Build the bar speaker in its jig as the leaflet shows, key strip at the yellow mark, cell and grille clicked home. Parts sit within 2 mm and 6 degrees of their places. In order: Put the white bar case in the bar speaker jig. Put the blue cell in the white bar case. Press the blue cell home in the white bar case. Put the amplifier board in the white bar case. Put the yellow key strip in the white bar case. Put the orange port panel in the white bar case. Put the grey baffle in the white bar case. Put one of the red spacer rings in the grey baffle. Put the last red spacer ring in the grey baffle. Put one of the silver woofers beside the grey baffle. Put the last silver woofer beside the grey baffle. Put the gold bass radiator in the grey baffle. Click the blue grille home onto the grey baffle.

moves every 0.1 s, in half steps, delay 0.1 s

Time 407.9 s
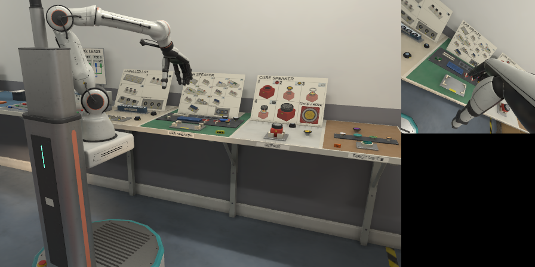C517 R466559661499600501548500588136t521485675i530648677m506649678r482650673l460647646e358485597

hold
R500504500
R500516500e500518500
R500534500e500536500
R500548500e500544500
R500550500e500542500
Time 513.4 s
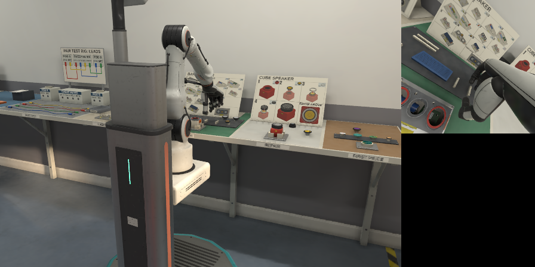C517 R517609703500600501539499592028t523532654i524601657m509562606r486557593l470556584e478504579

R590500570l501500500
R582502564
R567506553
R545506535
R523504517503502497500
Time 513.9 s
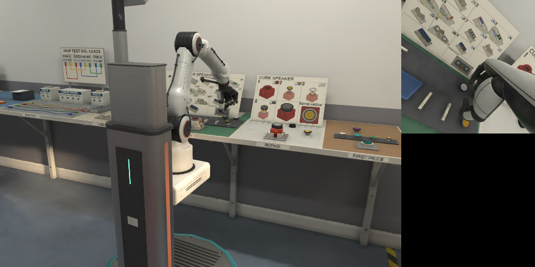C517 R539610721500600501539499592028t523532654i524601657m509562606r486557594l470555584e489511600

R510498505
hold
hold
hold
R497506503
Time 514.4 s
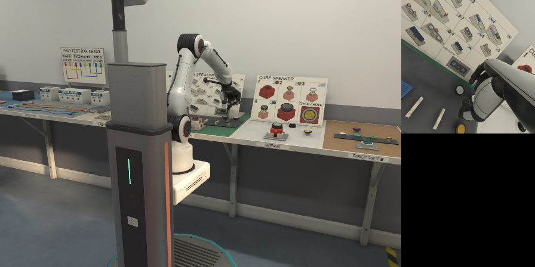C517 R542610723501600502540498592028t523532654i524601657m509562606r486557594l470555584e491512602

R495516507
R495528510503500500500
R494534511
R492534510
R495530507
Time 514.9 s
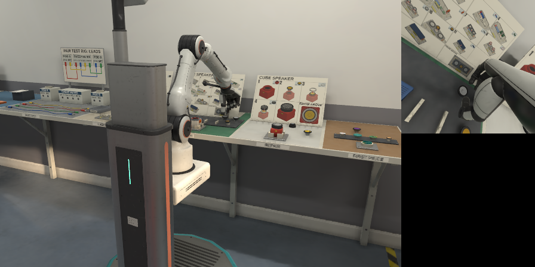C517 R541616726501600503540497592028t523532654i524601657m509562606r486557594l470555584e492513605

R499518501
R499508499
hold
hold
hold
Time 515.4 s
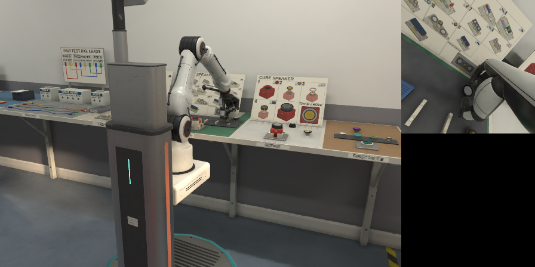C517 R540621727501600503540497592028t523532654i524601657m509562606r486557594l470555584e492515607

Rt501508501i500495500
Rt501514501i501489500
Rt501512500i502488500
Rt500500499i500499499m500500499r500500499
R500502497t500500498i500499498m500500496r500501496l500501497
Ri500499497m500499495r500500496l501500496
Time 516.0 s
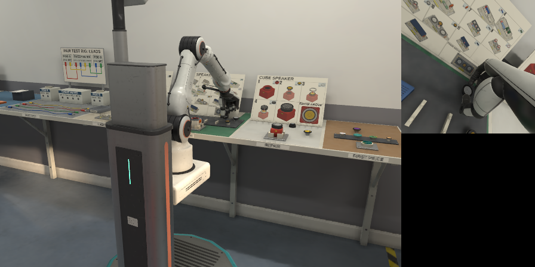C517 R540621727501600503540497592017t524540655i524594657m509562605r486557593l470555584e492514607

R500498497t500503499i500497499m500500495r500500496l501501496
R500492497m500500495r500500496l501501496
R492476494m500500496r500500496
R478454488m500500496r500501496l500501497
R455436476m500501496r500501497l500501497
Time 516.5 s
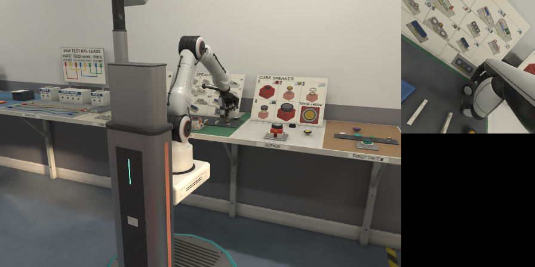C517 R540619726501600503540497592017t524540654i524595656m509562597r486557587l470557578e492514606

R431426465
R410436454r499502498
R397458448
R387480443
R381492440t501504499i501496499m500500499r500501499l500501499
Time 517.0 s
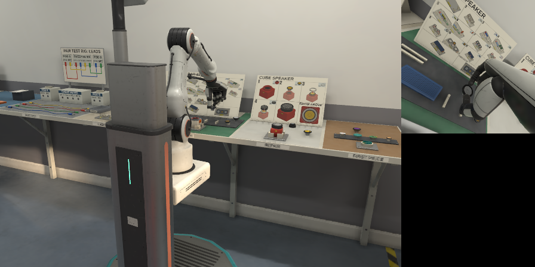C517 R517603715502600504540495591018t524540654i524594656m509563594r485559583l469558575e481506589

R380498438m500501497r500501498l500501498
R377500438497498503500
R381502440m500501497r500501497l500501498
R387508443
R406512453
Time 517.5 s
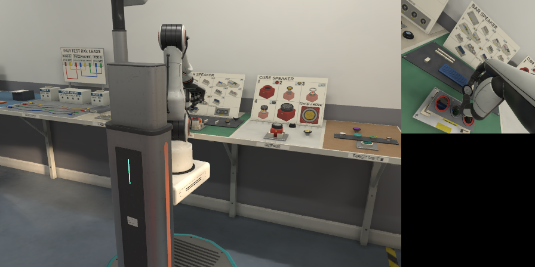C517 R486603700502600504540495591018t525540654i524594657m509564590r486561580l469559573e474504570

R437516468
R467514481
R486508491
hold
hold
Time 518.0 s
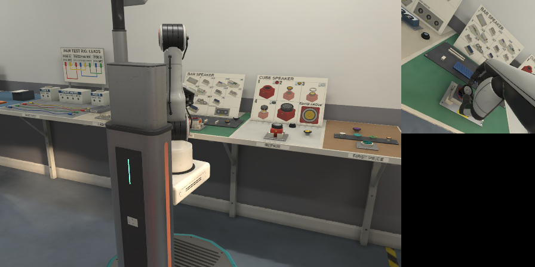C517 R474606694502600504540496591018t525540654i524594657m509564589r486561580l469560572e475504564

hold
R501504499
R499512499503500500500
R497522497
R497528497501500499500
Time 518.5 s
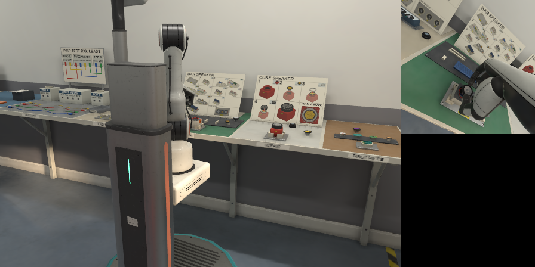C517 R473608694501600504540496592018t525540654i524594657m509564589r486561580l469560572e475504565

R501522499
R501512499
R501504499
hold
hold
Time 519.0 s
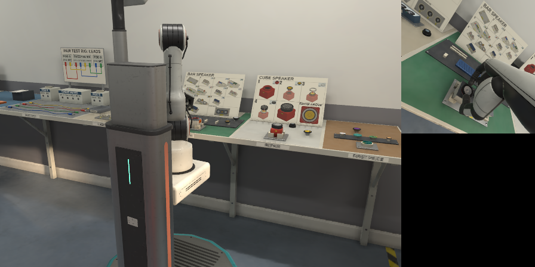C517 R473612694502600504540495592018t525540654i524594657m509564589r486561580l469560572e474504567

Rt500502500i500498499
Rt500500501i500499500
Rt500499500i500501500
Rt500498500i500502500
Rt500497500i500503500
Rt500496500i500504500
Rt499492502i499505500m500499506r500499502l501497503
Rt499491502i499503500m500499508r500497509l500498504
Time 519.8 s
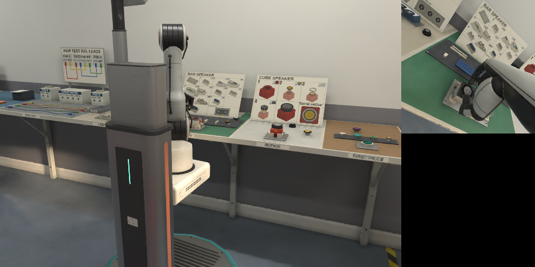C517 R473612694502600504540495592021t524538654i524598657m509564589r486561580l469560572e474504567

Rt499493501m500500508r500499507l501497508
Rt500499499m500500508r500499504l501500505
Rt500502499m500499507r500500503l501500503
Rm500499506l500500502
R504492499r500500503l500500502
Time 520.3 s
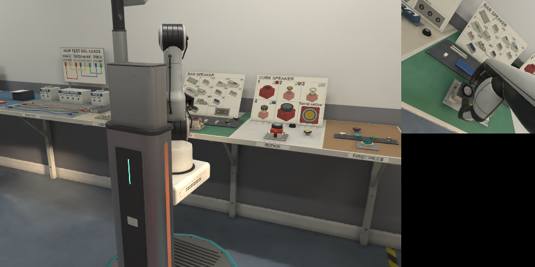C517 R473612694502600504540495592029t524531655i523601657m509563602r486558588l469557580e474504567

R507484499r500500503l500500502
R524474506r500500503l501500502
R549470512
R577474520r500499502l501499501
R598484525l500499501
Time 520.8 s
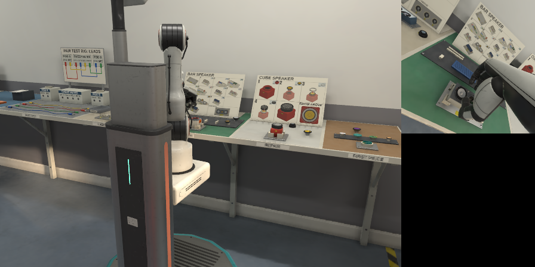C517 R479608695502600504540495592028t523532655i523601657m509562605r486558592l470556583e474504565

R613492530
R620496532
R620498529499502499500l501500501
R619498528
R617500529
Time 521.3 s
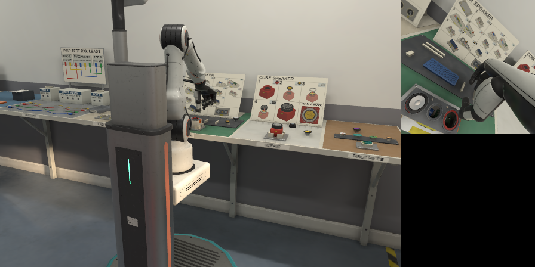C517 R504606702501600503539497592028t523532655i523601657m509562605r486557594l469555584e476504576

R617500529
R619500528
R619500528
R610506527500502497500
R601514525
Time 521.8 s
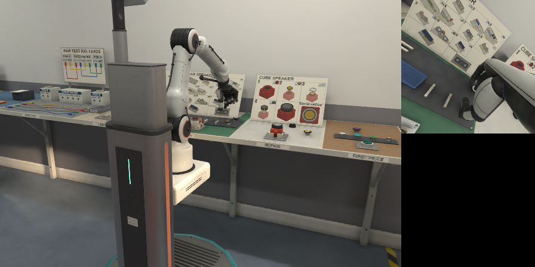C517 R539606711500600502540498592028t523532655i523601657m509562605r486557594l470555585e486507591

R580520520
R550520511
R525516504
R508508500
hold
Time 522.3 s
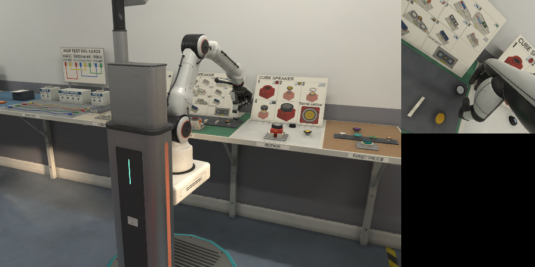C517 R557610716500600502540498592028t523532655i523601657m509562605r486557594l470555585e496513601

hold
R499498499500500500500
hold
hold
R498504504
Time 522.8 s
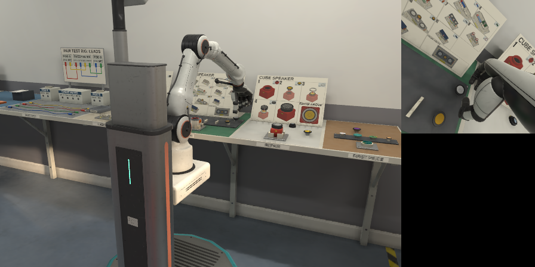C517 R558611716501600502540498592028t523532655i523601657m509562605r486557594l470555585e496513601

R497514508
R495526512
R494534514
R494534511
R495528507
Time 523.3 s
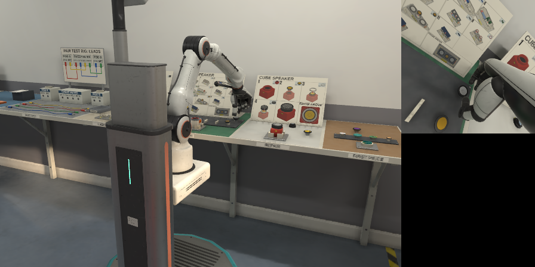C517 R557616719501600502540498592028t523532655i523601657m509562605r486557594l470555585e497514604

R497518503
R500508500
R500502497
hold
hold
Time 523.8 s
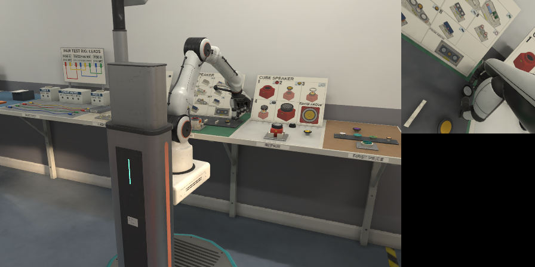C517 R557621720501600502540498592028t523532655i523601657m509562605r486557594l470555585e498516606

hold
Rt501508500i501494500
Rt501513500i501489500
Rt501512500i502488500
Rt500500499i500500499m500500499r500500499l500500499
Rt500501498i500499498m500500496r500500496l500500496
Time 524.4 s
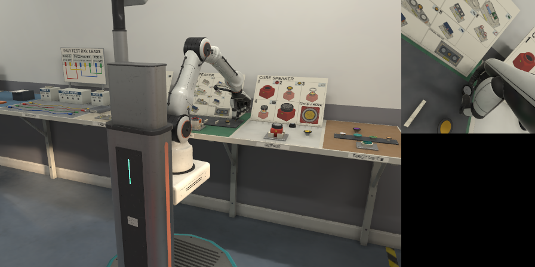C517 R557620720501600502540497592017t524540656i524594658m509562605r486557594l470555585e498515606

Rm500499495l501500496
R499498499t500503499i500497499m500500495r500500496l501501496
R499492499t500504499m500500495r500500496l501501496
R492478494i501496499m500500496r500500496
R479458486t500503499i500497499m500500496r500501496l500501497
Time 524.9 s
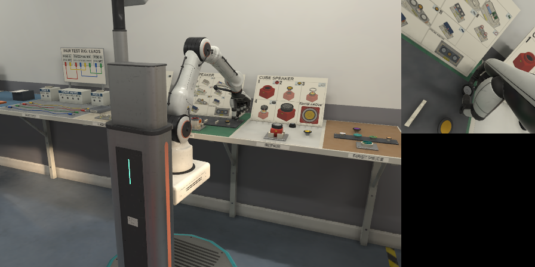C517 R556620720501600502540498592017t524540654i524594656m509562598r486557588l470557579e498515606

R460440474t500501500i500498499m500501497l500501498
R440428463m500501499r499502498
R420434453t500502500
R407454444i500497499
R398478438t501503499m500500499r500501499
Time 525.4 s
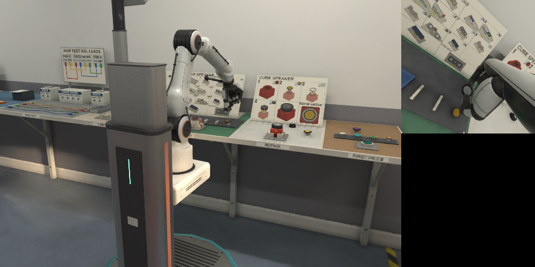C517 R544606713502600503540496591018t524540654i524594656m509563595r486558584l470558576e488508593

R389490433t501504499m500500498r500501498l500501499
R389498433i501496499m500501497r500501497l500501498
R389500433m500501496r500501497l500501497
R391502436r500501497
R397506439m500500498r499502498
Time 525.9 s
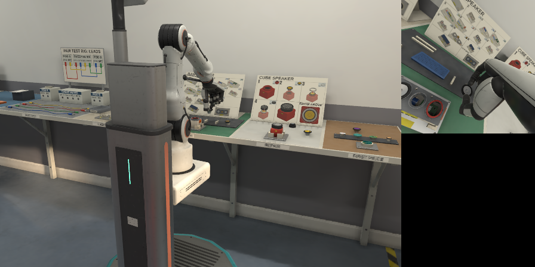C517 R515603695502600504541496591018t524540655i524594656m509564592r486560581l469559574e475504569

R416512449
R442516466
R467514481
hold
hold
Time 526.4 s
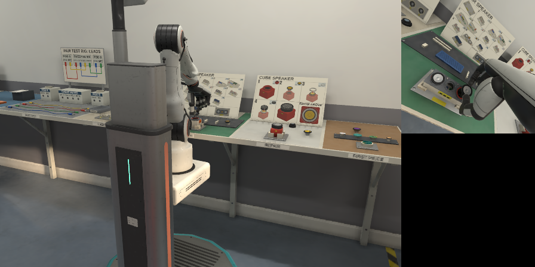C517 R496606684502600503541497591018t525540655i525594656m509564590r485561580l469559573e472505555

R501500499
R500500497500500503500t500503499i500498500m500500501r500499501l501500501
Rt500502499m500499504r500499503l501499502
R500498500m500499505r500498504l501499503
R500502500i500498499m500499504l501499503
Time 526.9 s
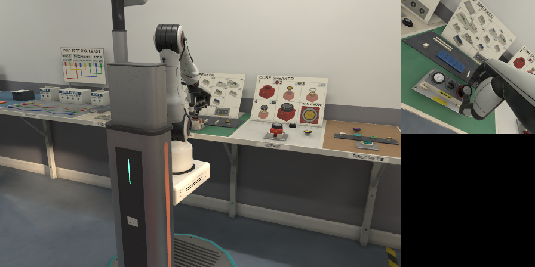C517 R496606684501600502541498591018t524540655i524594657m509563591r485560581l469559574e472505555

R499508501
R499516501m500500502r500500502l501499502
R499524501
R500524500
R500518497
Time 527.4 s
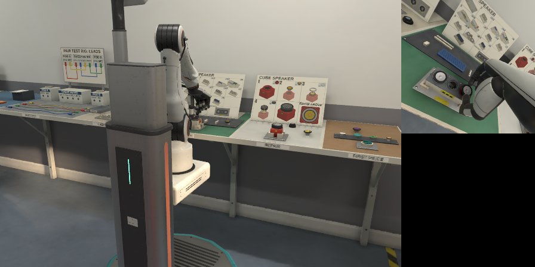C517 R495610684501600502541498591017t524540655i524594657m509563596r486559586l470557578e473504557

R500508497500500500500
hold
hold
Rt500501500i500499500
Rt500499500i500499500
Ri500501500
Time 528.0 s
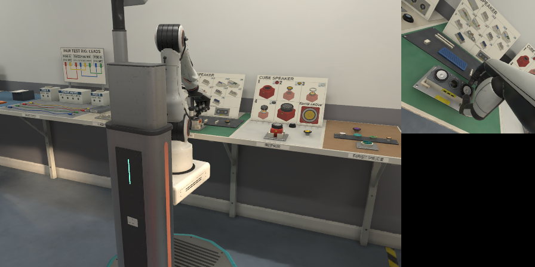C517 R495612684501600502541498591017t524540655i524594657m509563596r486559586l470557578e473504558

Rt500498500i500502500
Rt500497500i500504500
Rt499496500i499504500m500500503r500500503l500500502
Rm500499504
Rm500499506r500498504l501498504
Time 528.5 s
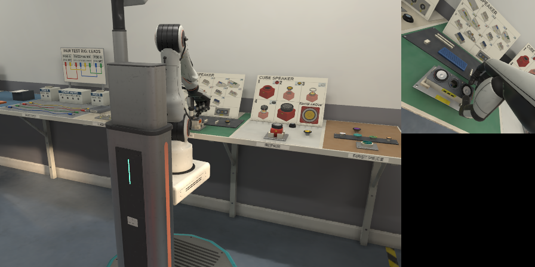C517 R495612684501600502541498591023t524536655i524598657m509562598r486559587l469557579e473504558

Rm500500505r500498504l501499504
Rm500500504r500499504l501499503
R503496500r500500503l500500502
R508490500m499500502
R527486506
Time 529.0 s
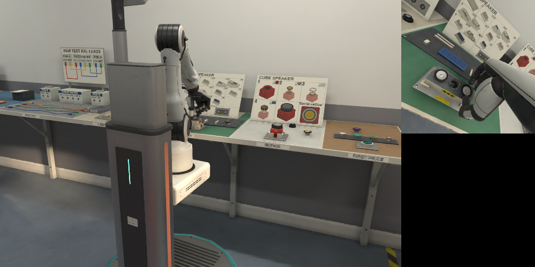C517 R495612684501600502541498591024t523535655i523599657m509562604r486557593l470555584e473504558

R549486512m500500501
R575490521
R596498524
R610502527
R615504529
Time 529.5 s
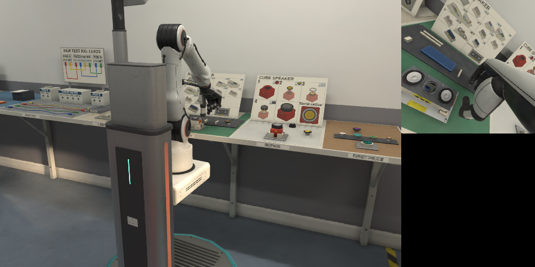C517 R514610689500600501540499592024t523535655i523599657m509562606r486557593l469555584e473504566

R613504527
R605504524502500496500
R585502520
R559500512
R532500506
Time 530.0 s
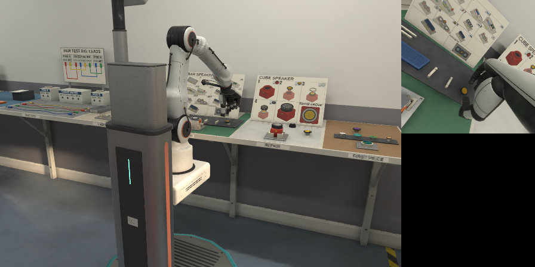C517 R540611697500600501539499592024t523535655i523599657m509562606r486557593l469555584e482505581

hold
R501498499
R499498499
hold
R499506501t500501500i500499500
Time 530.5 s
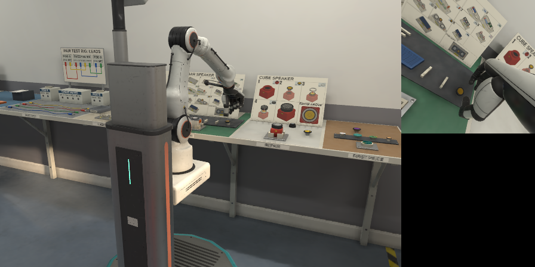C517 R543611697501600502540498592024t523535655i523599657m509562606r486557593l469555584e484505583

R497516505
R495530507
R494542508503500500500
R495542507
R499528501
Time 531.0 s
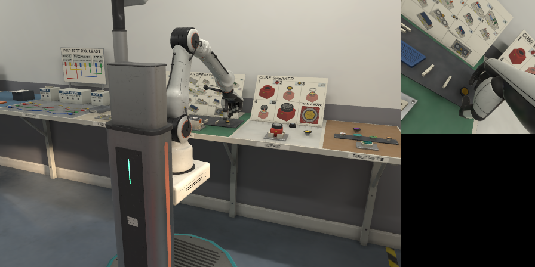C517 R542617699501600502540497592023t523536655i524598657m509562606r486557593l469555584e486506587

R500512500
hold
hold
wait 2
Rt501503500i501497500
Rt501508500i501491500
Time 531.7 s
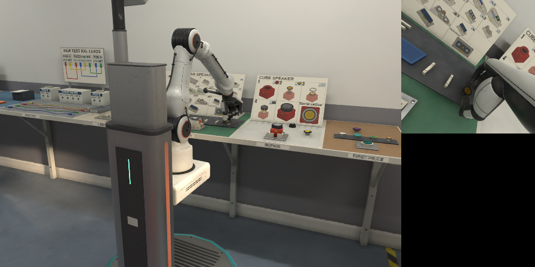C517 R542621700501600503540497592023t523536655i524598657m509562606r486557593l469555584e487507588

Rt501511500i502488500
Rt500509500i501489500
Rt500503500i500498500
Rt500497498i500498498m500500499
Rt500498497i500497497m500500496r500501496l501501497
